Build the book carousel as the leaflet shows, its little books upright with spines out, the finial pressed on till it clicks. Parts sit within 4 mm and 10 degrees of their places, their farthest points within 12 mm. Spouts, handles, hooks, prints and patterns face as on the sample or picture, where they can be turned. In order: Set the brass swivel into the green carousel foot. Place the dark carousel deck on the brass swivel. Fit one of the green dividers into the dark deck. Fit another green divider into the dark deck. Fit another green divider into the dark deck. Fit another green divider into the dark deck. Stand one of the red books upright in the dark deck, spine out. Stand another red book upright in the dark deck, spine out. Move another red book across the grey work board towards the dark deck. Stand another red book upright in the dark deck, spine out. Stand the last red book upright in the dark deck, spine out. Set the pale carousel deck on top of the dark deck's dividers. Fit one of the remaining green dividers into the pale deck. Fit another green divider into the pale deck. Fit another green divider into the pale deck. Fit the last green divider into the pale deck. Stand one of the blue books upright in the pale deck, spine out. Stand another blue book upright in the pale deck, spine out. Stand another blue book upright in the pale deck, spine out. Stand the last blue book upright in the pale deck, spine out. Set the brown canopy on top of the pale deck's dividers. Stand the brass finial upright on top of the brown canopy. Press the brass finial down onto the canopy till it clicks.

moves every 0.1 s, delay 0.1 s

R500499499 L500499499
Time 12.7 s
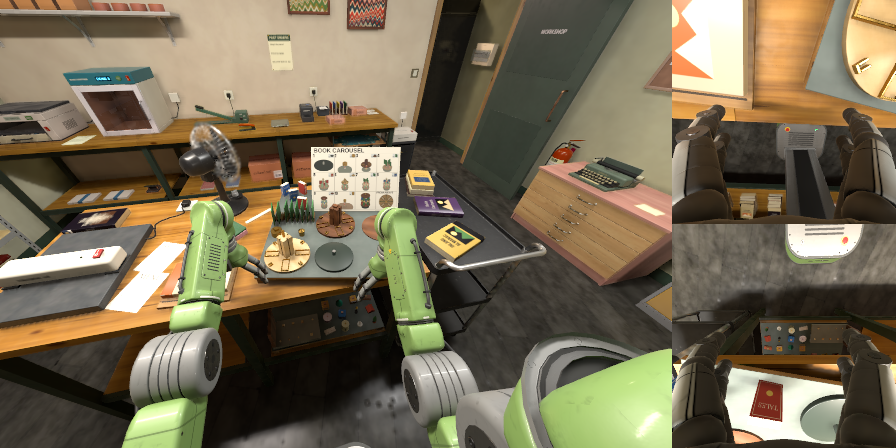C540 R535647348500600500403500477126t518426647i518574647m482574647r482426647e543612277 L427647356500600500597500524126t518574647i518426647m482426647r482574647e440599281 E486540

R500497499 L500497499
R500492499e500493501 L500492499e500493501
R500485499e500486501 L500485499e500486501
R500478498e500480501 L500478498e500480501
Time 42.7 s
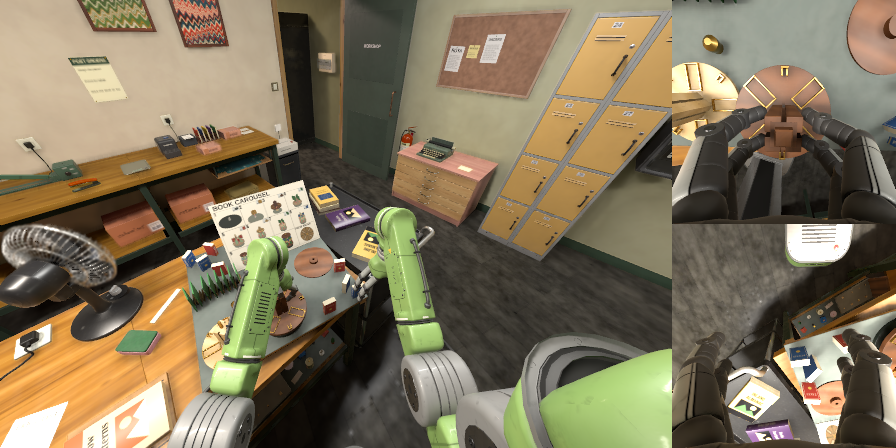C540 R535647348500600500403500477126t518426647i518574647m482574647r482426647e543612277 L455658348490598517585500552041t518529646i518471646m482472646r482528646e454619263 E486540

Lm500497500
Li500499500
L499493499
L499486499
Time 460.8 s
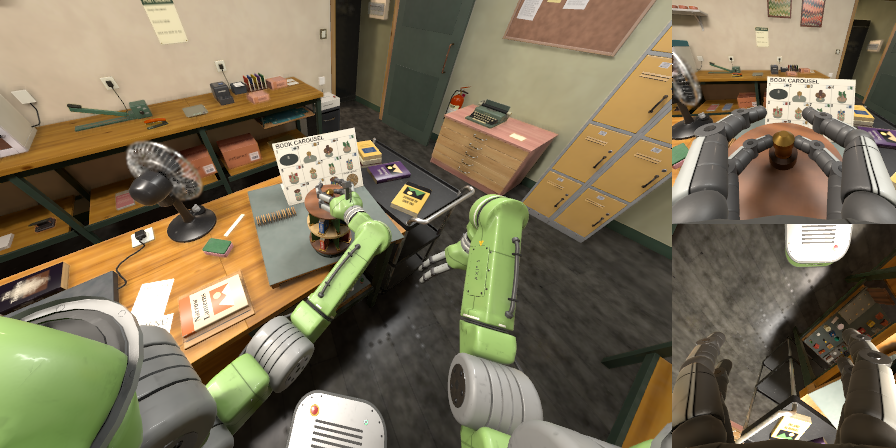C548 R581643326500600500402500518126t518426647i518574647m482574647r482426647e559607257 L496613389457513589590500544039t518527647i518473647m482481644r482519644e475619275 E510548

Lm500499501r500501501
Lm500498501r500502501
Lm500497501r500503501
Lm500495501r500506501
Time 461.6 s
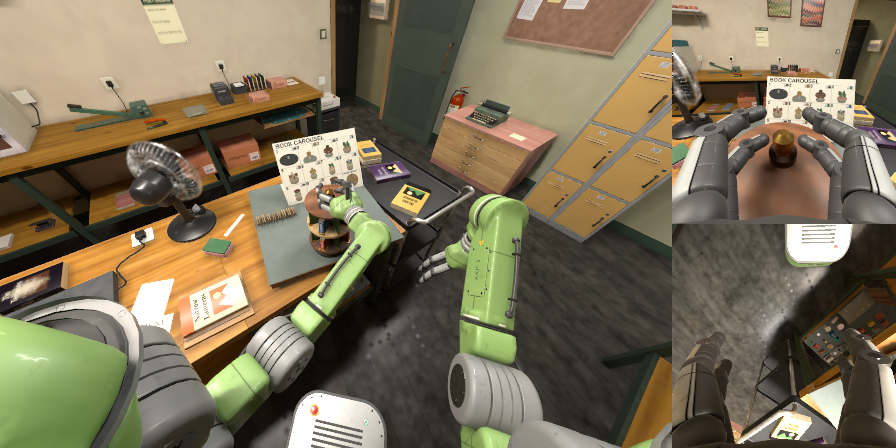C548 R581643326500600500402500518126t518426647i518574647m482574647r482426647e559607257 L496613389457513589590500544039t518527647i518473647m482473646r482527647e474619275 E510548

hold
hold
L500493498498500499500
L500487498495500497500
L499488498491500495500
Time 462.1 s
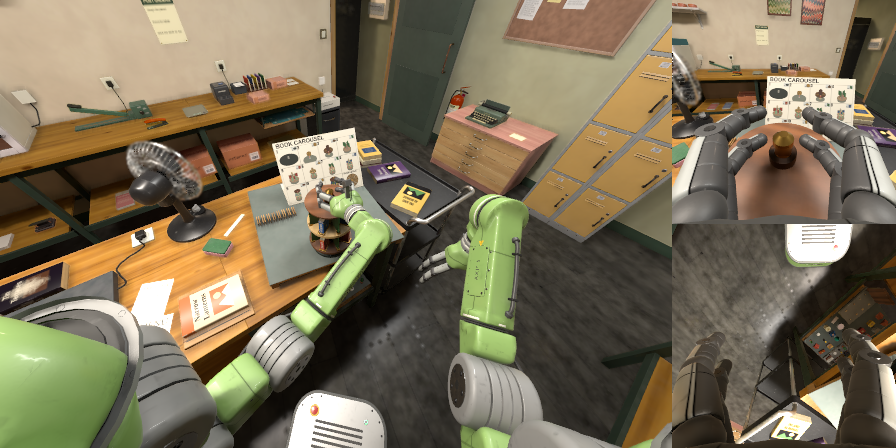C548 R581643326500600500402500518126t518426647i518574647m482574647r482426647e559607257 L496611389457517589590500544039t518527647i518473647m482472646r482527647e475617275 E510548

L499493498487500493500
L500495498484500492500
L500496498483500492500
L499497498483500492500
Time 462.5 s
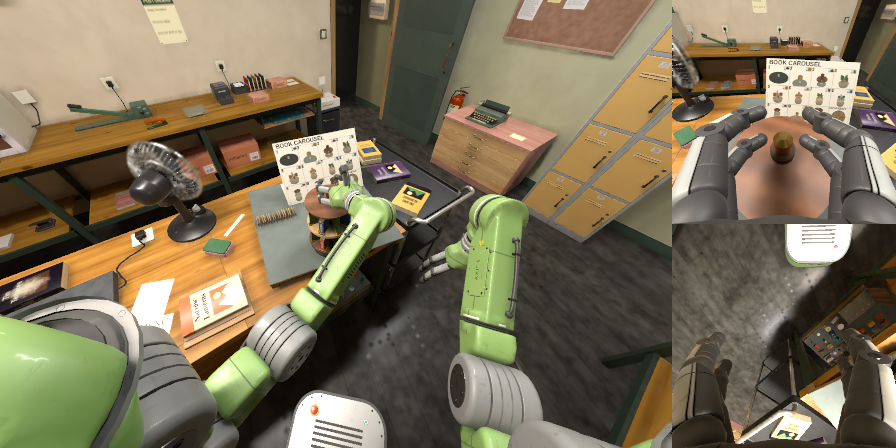C548 R581643326500600500402500518126t518426647i518574647m482574647r482426647e559607257 L497610388460540583590500544039t518527647i518473647m482472646r482527647e477610279 E510548

L499497498482500491500
L499497498482500491500
L499496498483501491500
L499497498483501492500e503480519
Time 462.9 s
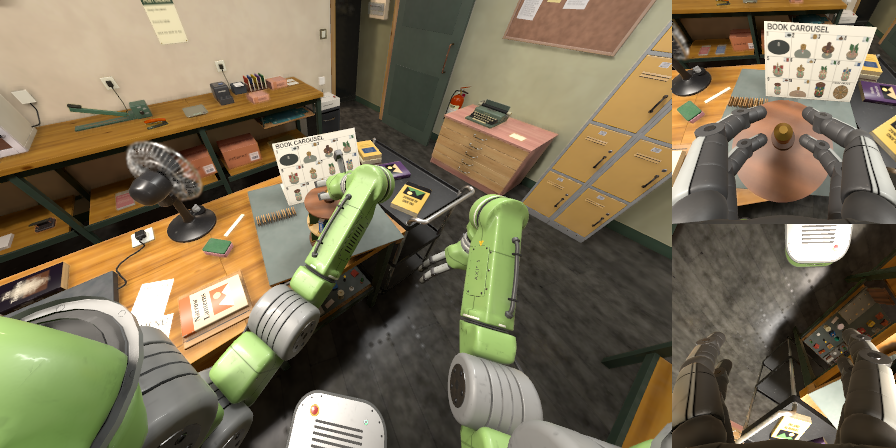C548 R581643326500600500402500518126t518426647i518574647m482574647r482426647e559607257 L497610388467564569590500544039t518527647i518473647m482472646r482527647e478601285 E510548

L499497498483500491500
L500498499483500491500
L499497499483500492500
L499497498483500492500
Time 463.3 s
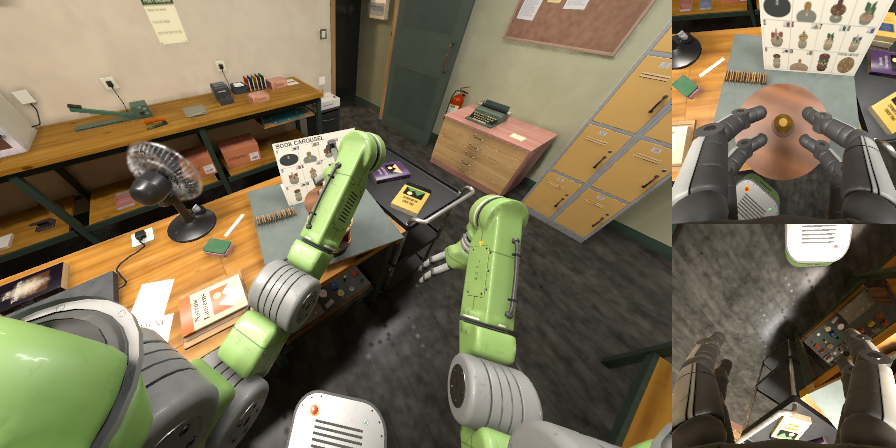C548 R581643326500600500402500518126t518426647i518574647m482574647r482426647e559607257 L497609387475583551590500543039t518527647i518473647m482472646r482527647e479591294 E510548

L499498498483500491500
L498498499483500491500
L498498499483500492500e497477525
L499498499485501492500
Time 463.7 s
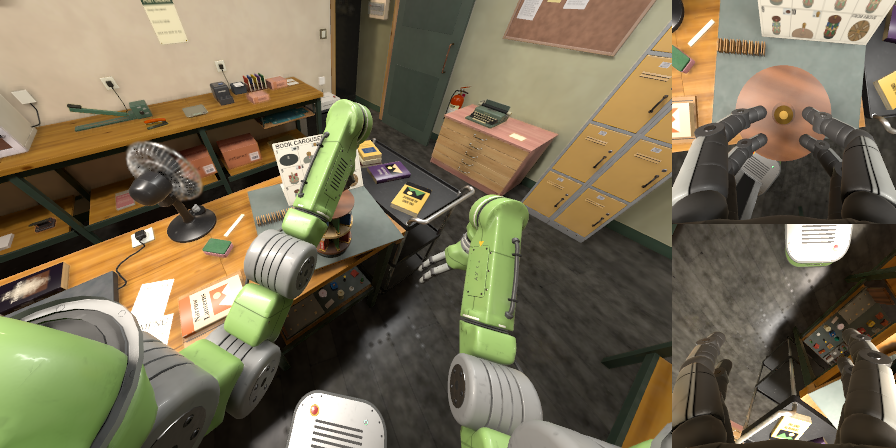C548 R581644326500600500402500518126t518426647i518574647m482574647r482426647e559608257 L498610386486595528590500543039t518527647i518473647m482472646r482527647e477581303 E510548

L499499499487501493500e497487520
L499503498491500495500
L499505498494500497500
hold
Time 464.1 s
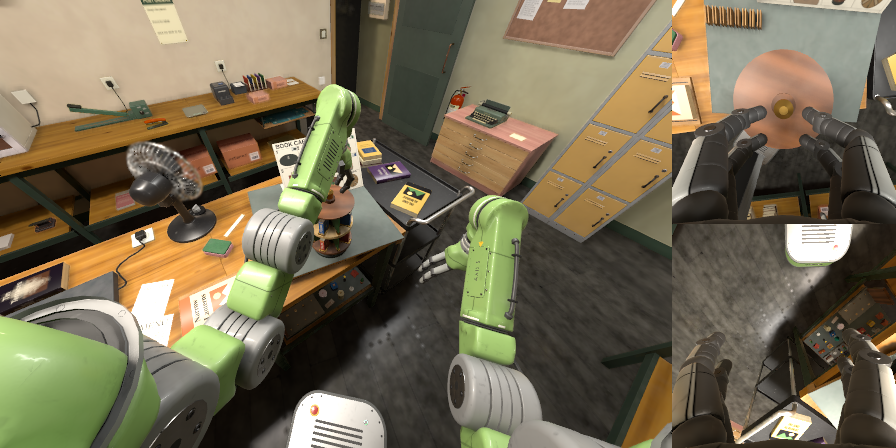C548 R581644326500600500402500518126t518426647i518574647m482574647r482426647e559608256 L498611385494599514590500543039t518527647i518473647m482472646r482527647e476577309 E510548

hold
hold
L499501498t500495500i500505500m500505500r500495500
hold
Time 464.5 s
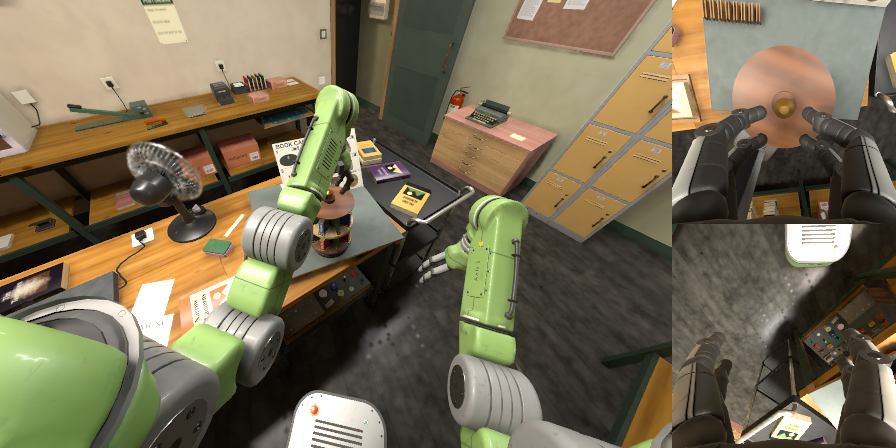C548 R581644326500600500402500518126t518426647i518574647m482574647r482426647e559608257 L498611385494599513590500543037t518527647i518473647m482473646r482526647e476577309 E510548

L499501499t500495500i500505500r500495500
L500501499t500495500i500505500m500505500r500495500
Lt500495500i500505500m500505500r500495500
Lt500495500i500505500r500495500
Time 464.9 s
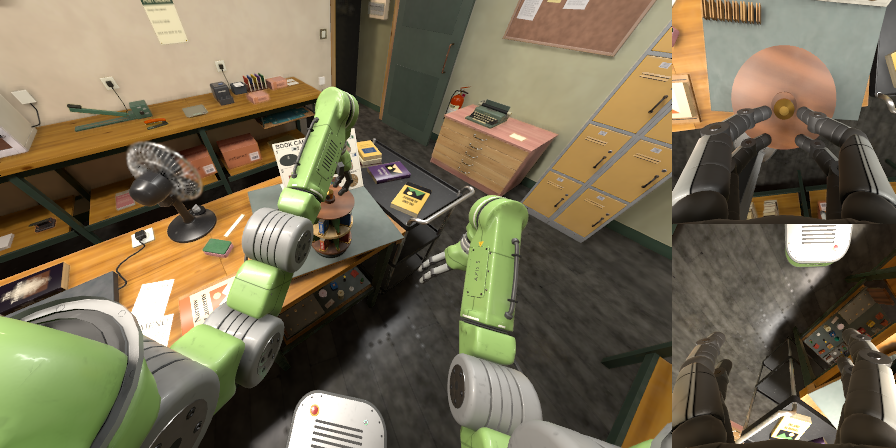C548 R581644326500600500402500518126t518426647i518574647m482574647r482426647e559608256 L498612385494599513590500543024t518519647i518480647m482479646r482520647e476577309 E510548

L499500498500500499500t500495500i500505500m500505500r500495500
Lt500495500i500505500m500505500r500495500
L499500498t500495500i500505500m500505500r500495500
Lt500495500i500505500m500505500r500495500
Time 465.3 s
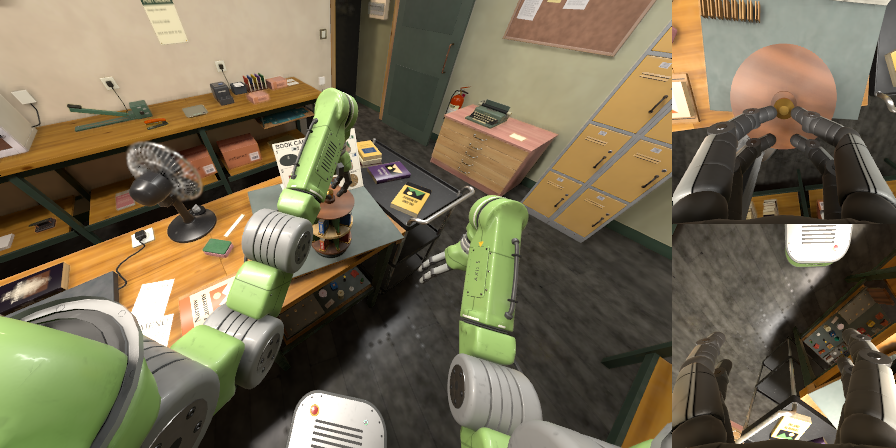C548 R581644326500600500402500518126t518426647i518574647m482574647r482426647e559608256 L498613385495599513590499543012t518513647i518485647m482485646r482514647e476578309 E510548

L499500499t500495500i500505500m500505500r500495500
Lt500495500i500505500m500505500r500495500
Lt500495500i500505500m500505500r500495500
Lt500495500i500505500m500505500r500495500
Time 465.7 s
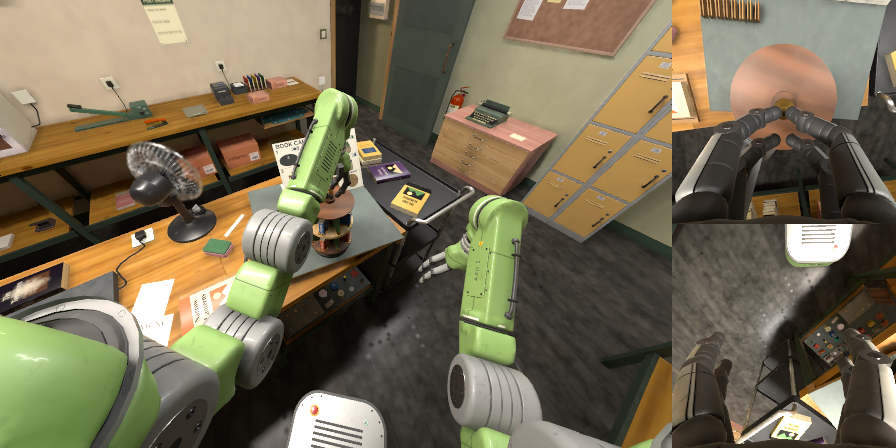C548 R581644326500600500402500518126t518426647i518574647m482574647r482426647e559608256 L498613385495599513590499543000t518507647i518491647m482490647r482509647e476578309 E510548

Lt500497500i500505500m500505500r500495500
Lt500498499i500503499m500502499r500498499
Lt500496498i500506497m500504498r500495497
L500501499
L500502499m500504498
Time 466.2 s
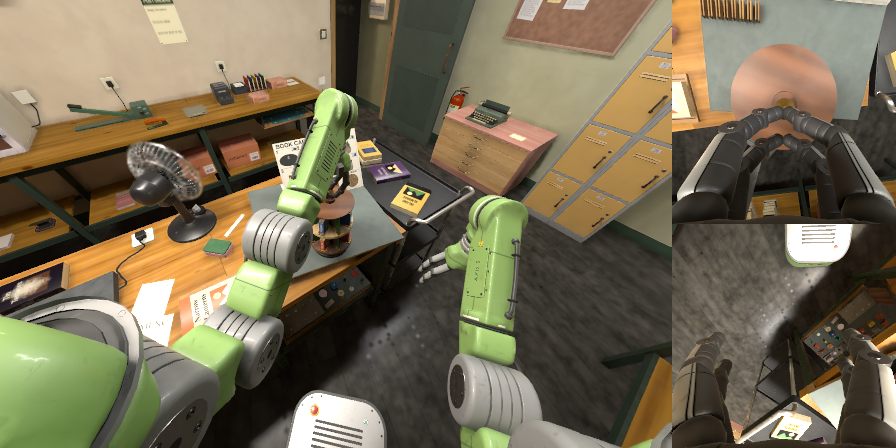C548 R581644326500600500402500518126t518426647i518574647m482574647r482426647e559608257 L498613385495599513590499543000t518505647i518492647m482493646r482506646e476578309 E510548

L500503498t500494497i500509496m500507497r500493497
L499505498
L499506499499500500500
L499508499
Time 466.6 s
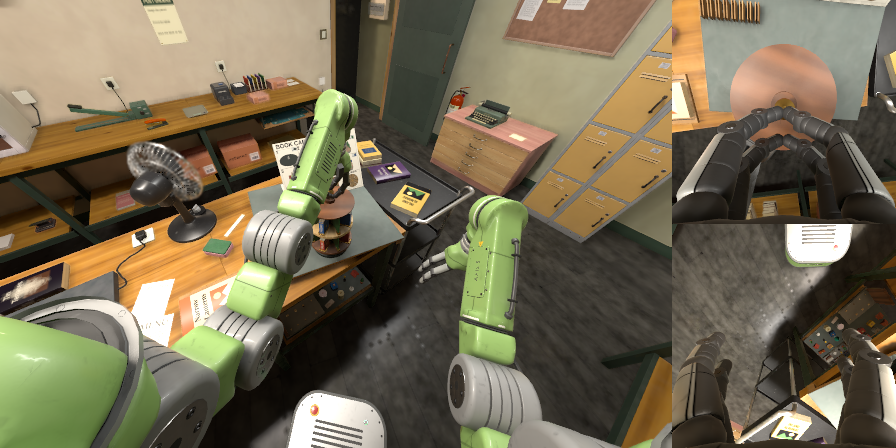C548 R581644326500600500402500518126t518426647i518574647m482574647r482426647e559608257 L498613386495599514590499543000t518505646i518492647m482493646r482505646e476579309 E510548

L499509499e501509503
L500511499
L500512499
L499513499
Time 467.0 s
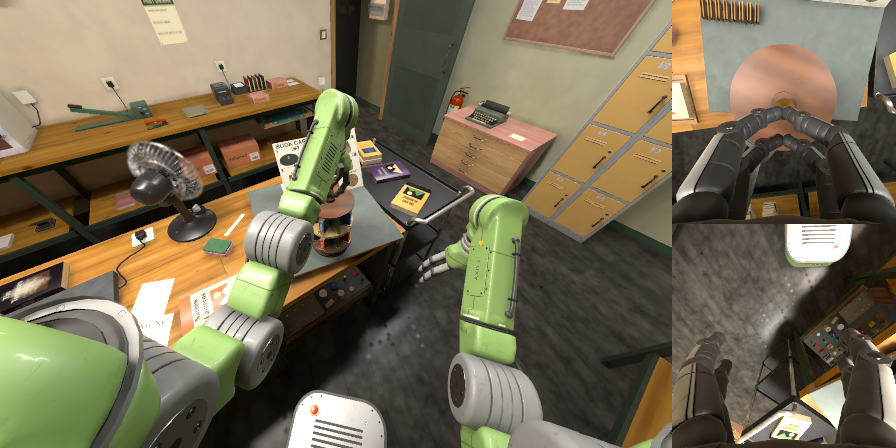C548 R581643326500600500402500518126t518426647i518574647m482574647r482426647e559607258 L498613386495599515590499543000t518505646i518492646m482493646r482505646e476580311 E510548

hold
L499513499
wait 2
L499517499
L499520499
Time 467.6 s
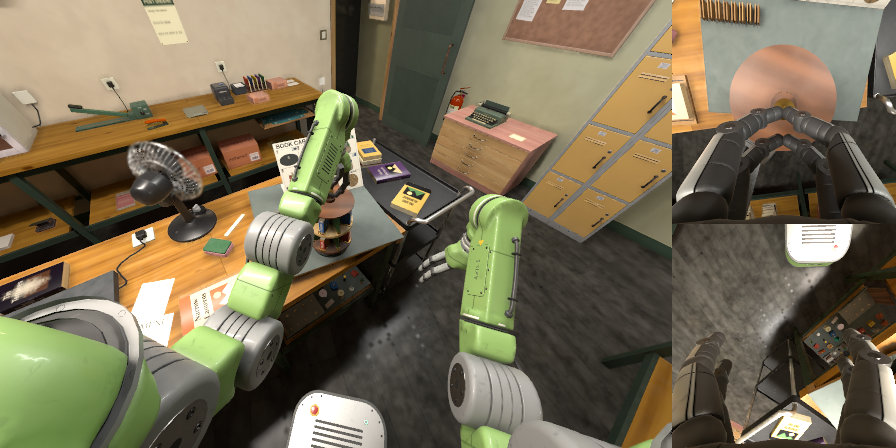C548 R581643326500600500402500518126t518426647i518574647m482574647r482426647e559607258 L498613386494599515590498543000t519505646i518492646m482493646r482505646e476580311 E510548

L499523499
L499524499
L499525499
L499526500
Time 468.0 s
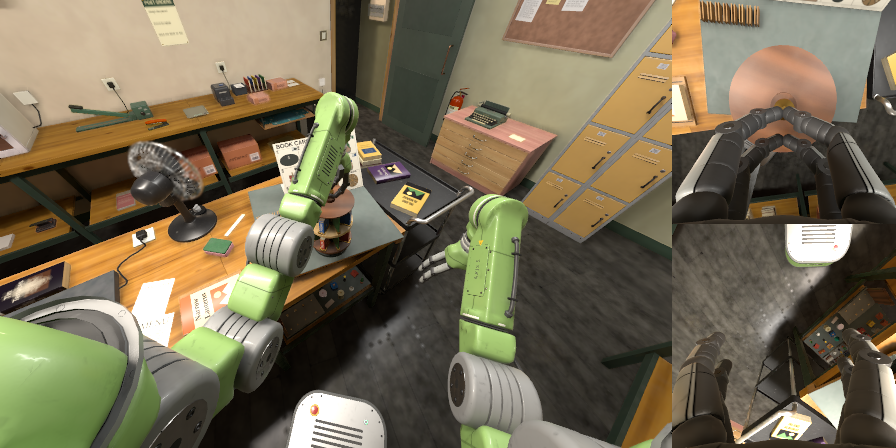C548 R581643327500600500402500518126t518426647i518574647m482574647r482426647e559608259 L498613387494598517590498543000t519505646i518492646m482493646r482505646e476582311 E510548

hold
hold
L499507500t500496499i500509498m500506497r500494497
L500490499t500512505i500493504m500490504r500510504
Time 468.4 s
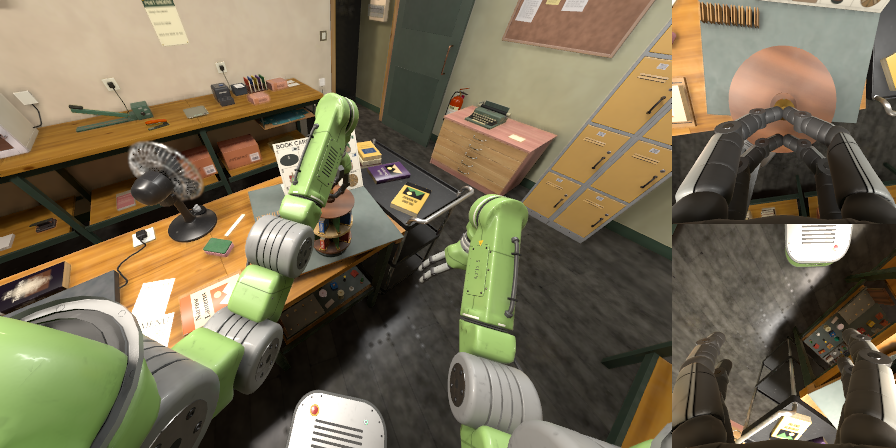C548 R581643327500600500402500518126t518426647i518574647m482574647r482426647e559608259 L498613387494598517590498543000t519505646i518491646m482493646r482505646e476581311 E510548

L501486498497500499500t500544507i500460506m500458506r500543506
L504487493501500499500t500562502i500437501m500441502r500560502
L510493480505500498500t500553496i500444497m500444497r500557497
L516494470511500497500t500530493m500466494r500535494
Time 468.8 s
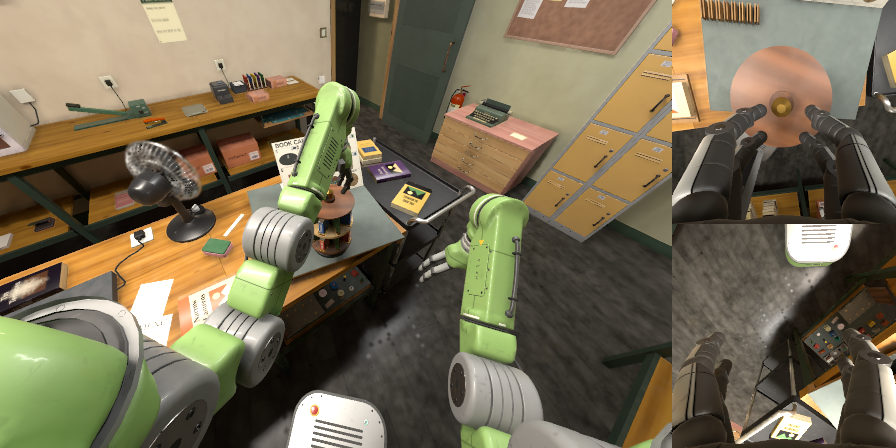C548 R581643325500600499402500518126t518426647i518574647m482574647r482426647e559607255 L500609383495599515590498543090t519555652i518448652m482450652r482549652e476579304 E510548

L523497463516500495500i500487496
L528500459519500493500
L530501459518499493500
Re500500502 L530501459516499494500e503541463
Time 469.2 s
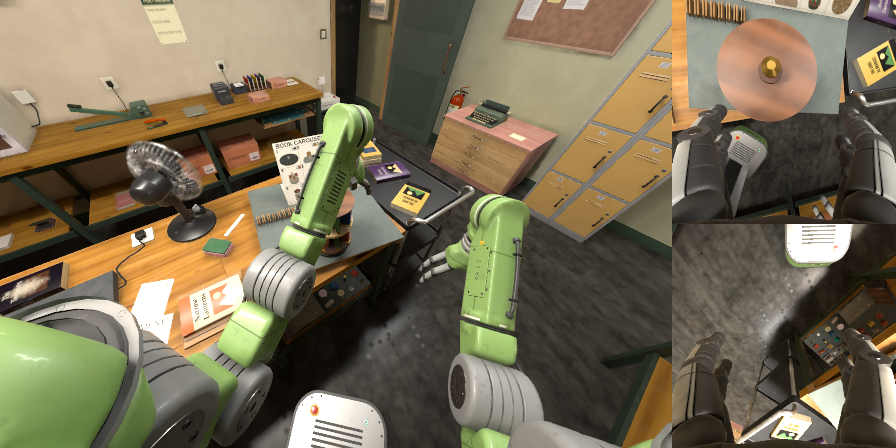C548 R581643326500600500402500518126t518426647i518574647m482574647r482426647e559607257 L510608370503592539590480540126t519574647i518427647m482427647r482573647e477596288 E510548

L530502460513500495500
L529503460510500497500
L526501463507500498500
L522499468505500499500
